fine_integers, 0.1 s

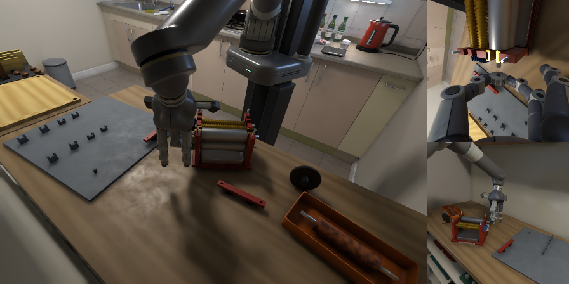R 551 249 124, -26 -41 -87, 50 71 -49, 30, tips 0 -27 175, 30 95 176, 0 26 177, -30 99 175. Base. Camera 745 682 480, -45 -62 -65, -84 54 7
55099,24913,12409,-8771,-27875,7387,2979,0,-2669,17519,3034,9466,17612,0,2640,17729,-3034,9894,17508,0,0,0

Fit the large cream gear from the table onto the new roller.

54714,24804,11762,-8265,-27642,7849,1514,0,82,16304,3034,9494,17626,0,-1581,15667,-3034,9844,17539,1,2,-1
